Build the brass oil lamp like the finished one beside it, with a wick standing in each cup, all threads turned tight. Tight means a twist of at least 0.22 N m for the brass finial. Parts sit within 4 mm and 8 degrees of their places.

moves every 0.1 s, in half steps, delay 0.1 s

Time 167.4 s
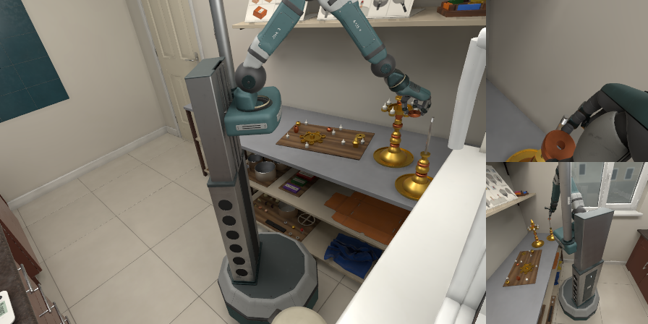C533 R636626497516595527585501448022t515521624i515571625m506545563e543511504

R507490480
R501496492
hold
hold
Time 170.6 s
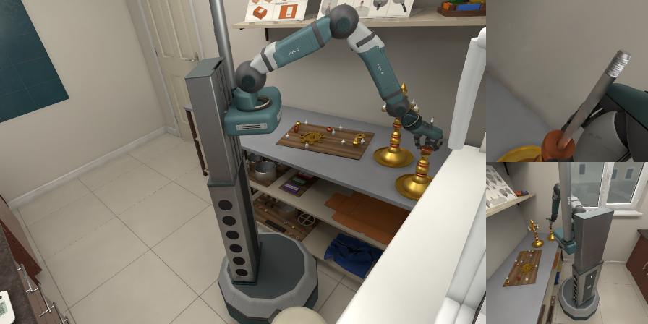C533 R648665494516595527585500447022t515521624i515571625m506544564e566542500

R500512500t500502500i500499500m500499500
Rt500499500i500501500m500499501
R500500500t500497500i500503500
Rt500495500i500505500
Rt500494500i500507500m500500504
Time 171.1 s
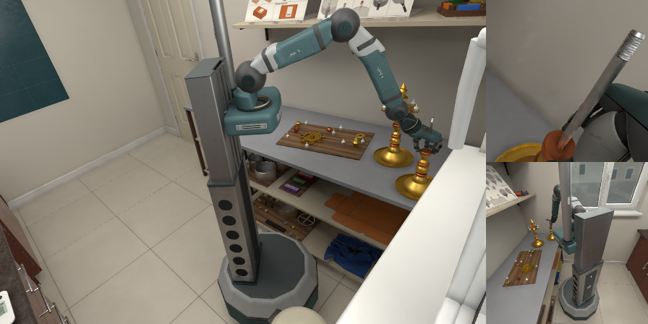C533 R648667494517595526585500447026t515518624i515574625m506544564e567544500

Rt500497500i500505500m500500506
Rm500499507
R494498492m500500506
R487496479500504500500
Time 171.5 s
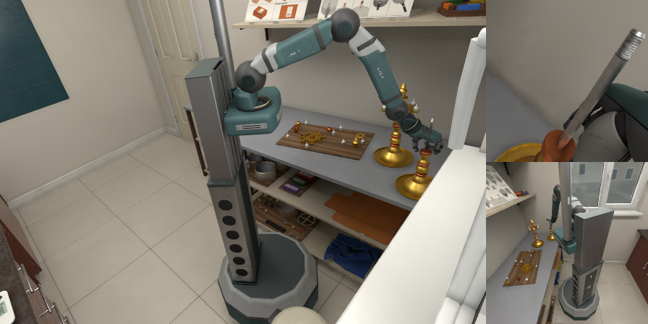C533 R648667494517595526585500447032t515514624i515580625m506543571e567544500

R477492465500508500500
R463488453500510500500m500500501
R457490465500508500500
R453494490t500501500i500499500
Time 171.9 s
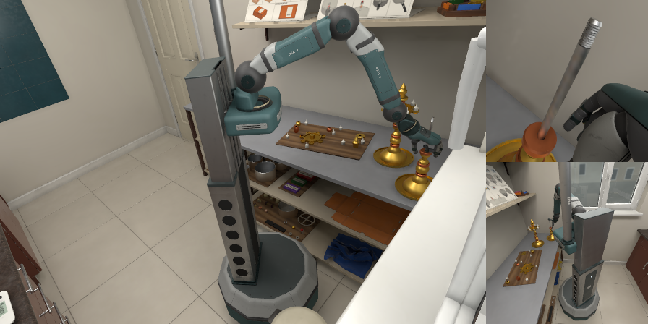C533 R642665486518595525582500443032t515514624i515580625m506544574e564539496

R450502527498496501500t500505500i500495500
R446506558498490501500
R440510577500488500500t500505500i500495500
R438512585500486500500t500501500i500499500
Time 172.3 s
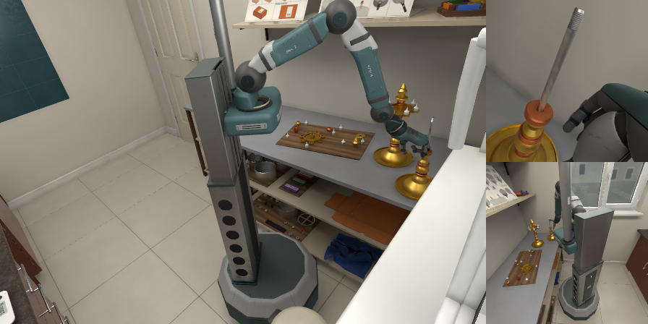C533 R631666493517595526584499446026t515518624i515575625m506544574e563535500

R439514592501484502500t500504500i501495500m500500499
R441512595501482502500t500499500i501500500m500500501
R445512598500480500500t500503500i500496500m500500499
R449514600500478500500t499500500i499500500m500500501
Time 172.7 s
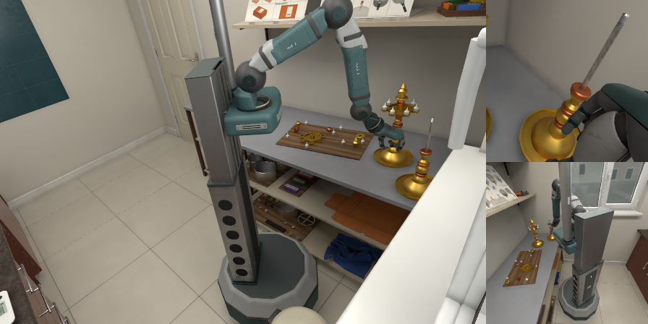C533 R617668512514595528590500457023t515520624i516573625m506543574e563534510

R450514601501478502500t500504499i500496499m500500499
R453514604501476502500t500501500i500501500m500500501
R455512605500474500500t500499500
R459512607500474500500
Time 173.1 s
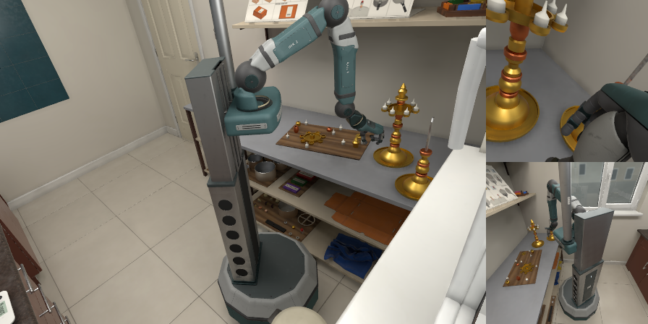C533 R607671533508595529596500473020t515523624i515571625m506543574e563535523

R461514608501474502500
R462514607500474500500
R463514609502474499500
R463514609502474499500
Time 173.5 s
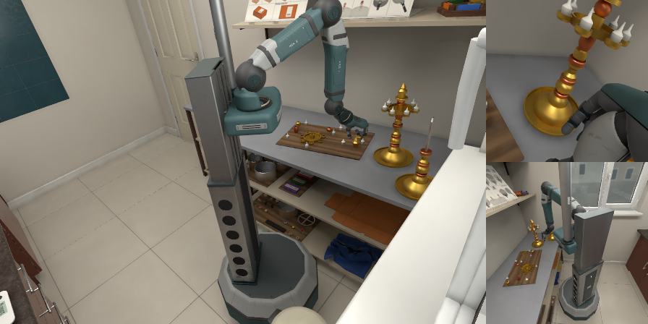C533 R598674555503595530600500493022t515521624i515573625m506543574e561538538

R462514607500474500500
R462512607500474500500
R462512607500474500500
R462514607500474500500
